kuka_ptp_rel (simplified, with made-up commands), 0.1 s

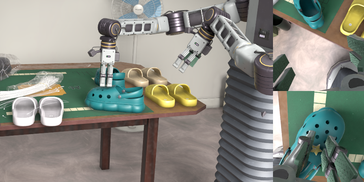R joints 62 48 -63 78 -110 90 38, 659 -352 117, 3 -1 -100, -21 -98 0, 25. L joints 64 17 -75 123 -132 89 50, 407 -136 227, 35 -37 -86, -72 -70 1, 112. Torso joints 284. Camera 1185 1324 585, -36 -89 -28, -93 36 6

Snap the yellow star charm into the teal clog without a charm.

R: PTP_REL {A1 -0.11, A2 -0.11, A3 -0.07, A4 -0.22, A5 -0.07, A6 -0.21, A7 -0.08}
R: GRIP(0.0)
L: PTP_REL {A1 0.00, A2 -0.01, A3 0.01, A4 -0.05, A5 0.02, A6 -0.02, A7 -0.03}
